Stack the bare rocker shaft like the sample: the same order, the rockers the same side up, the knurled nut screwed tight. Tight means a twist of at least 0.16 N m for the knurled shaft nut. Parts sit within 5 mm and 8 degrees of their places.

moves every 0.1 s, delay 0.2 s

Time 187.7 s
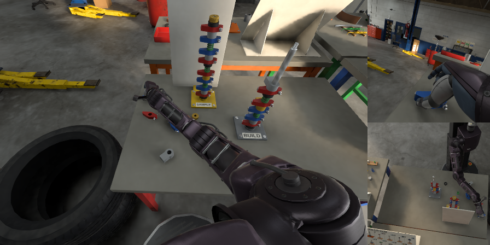C552 R449630402451579536503460591035t513507605i513572606m505537562r492534556l483533550e516603314 E472552

R501485504486501501500
R512485497483500500500
R521490493484499500500
R526494492485499500500
R527495492486500501500
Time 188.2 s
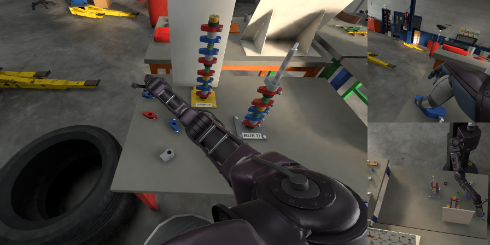C552 R451626405451584523504476597035t513507605i513572606m505537562r492534556l483533550e513595320 E472552

R526496492486500501500
R524496492487500500500
R515497495491499500500
hold
R501499499
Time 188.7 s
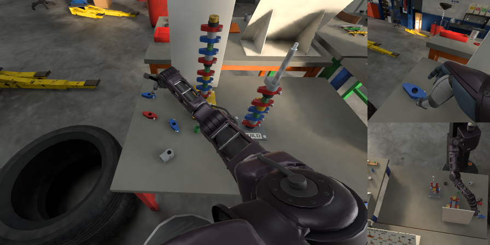C552 R463625401450587503504499600035t513507605i513572606m505537562r492534556l483533550e524595322 E472552

hold
hold
R490505499501501500500t500506500i500496500
R480511499501502500500
R477517499500503500500
R482519499500503499500t500504500i500496500
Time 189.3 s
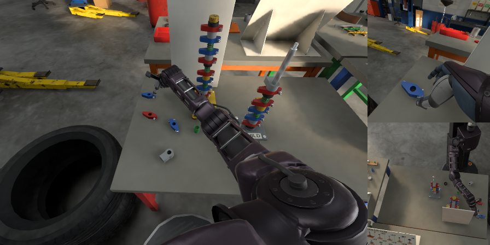C552 R463625401450586502504500600034t513508605i513571606m505537562r492534556l483533550e524594322 E472552

R490517499t500500499i500499500
R496512499501502500500t500506499i500493499m500500499r500500499
R499506499t500502500i500497500m499500500r500501500
Rt500507500i500492499m500500499r500500499
Rt500499501i500501500m500500501r500500501
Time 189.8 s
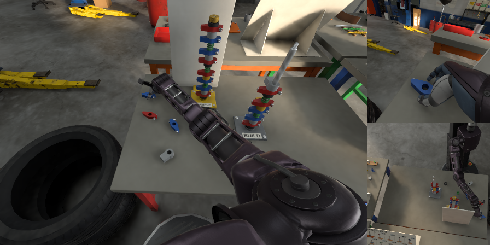C552 R455633401450587504507500600025t513514604i513566606m505537562r492534555l483533550e516594321 E472552

hold
Rm500500501
hold
hold
R501498499
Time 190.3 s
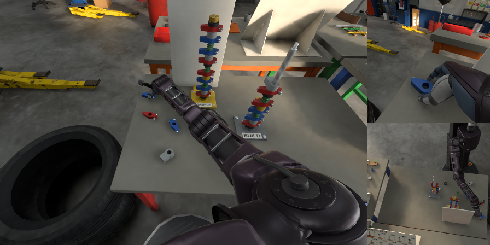C552 R455634401450587504508500600023t513515605i513564605m505537563r492534556l483533550e515594321 E472552

hold
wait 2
Rt500507500i500495500
hold
hold
Rt500506499i500496500
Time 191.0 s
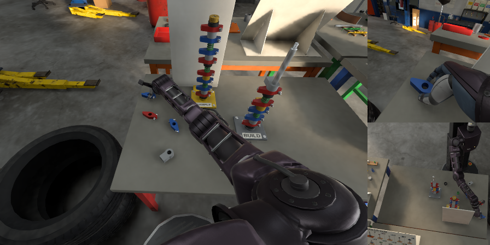C552 R456634401450587504508500600019t513518605i513562605m505537563r492534556l483533550e516594321 E472552

Rt500501499i500495500
Rt500504499i500497499r500500499
Rt501511497i501489497m500500498r500500498l500500499
Rt502520494i502483494m500500497r500500497l500500498
Rt502522493i502481494
